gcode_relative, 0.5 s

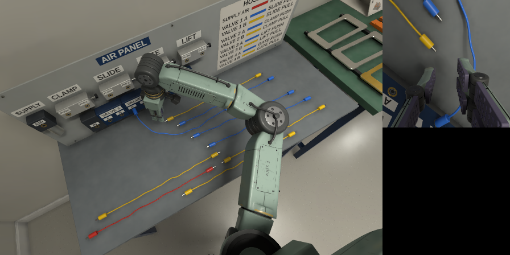R 758 12 116, 8 10 -99, -76 65 0, 28. Base. Camera 338 38 753, 42 -15 -89, -48 -88 -8

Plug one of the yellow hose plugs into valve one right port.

G91 G1 X18.1 Y-53.6 Z-25.7 A1.6 B-1.5 C33.3 S27.9
